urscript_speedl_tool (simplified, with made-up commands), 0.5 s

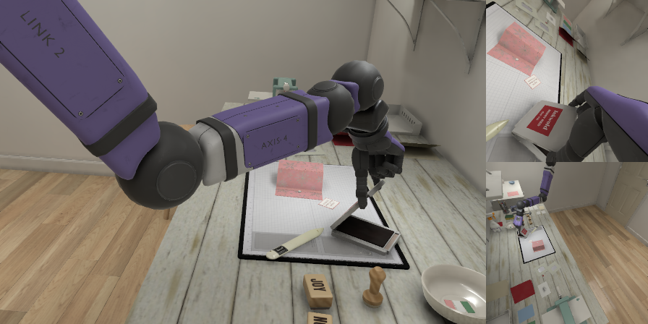R 254 336 674, 13 98 -18, 55 8 83, 53, tips 15 -3 122, 15 98 120, 7 32 71, -8 28 66, -17 31 58. Base. Camera 434, 2 39 92, 100 -4 0

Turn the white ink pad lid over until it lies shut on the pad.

speedl(in_tool([-0.034, 0.001, 0.048, -0.04, 0.60, -0.04]), a=5)
rq_move(149)
set_thumb([0.000, 0.000, 0.000])
set_index([0.000, 0.000, 0.000])
set_middle([0.000, 0.000, 0.000])
set_ring([0.000, 0.000, 0.000])
set_little([0.000, 0.000, 0.000])
set_base([0.000, 0.000, 0.000])
